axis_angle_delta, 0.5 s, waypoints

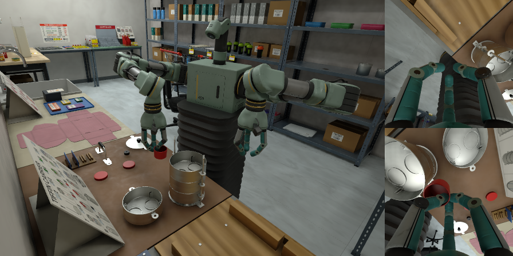R 508 20 1054, 0 0 -100, 28 -96 0, 1, tips 0 -9 146, 7 4 146, -7 5 145. L 393 338 1110, 0 0 -100, 86 -50 0, 20, tips 0 18 147, 15 -9 146, -16 -8 147. Base. Camera 1037 555 1499, -74 -51 -43, -58 81 4

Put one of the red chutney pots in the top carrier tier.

right position: -5.9 10.1 0.8; rotation: 0.01 0.00 1.00 42.8; gripper: 0.0; thumb: 0.0 0.9 -0.4; index: -0.8 -0.9 -0.6; middle: 0.6 -0.6 -0.4
left position: -0.1 -0.1 0.1; rotation: 0.59 -0.58 -0.57 0.1; gripper: 2.0; thumb: 0.0 0.0 0.0; index: 0.0 0.0 0.0; middle: 0.0 0.0 0.0
base: 0.0 0.0 -0.1
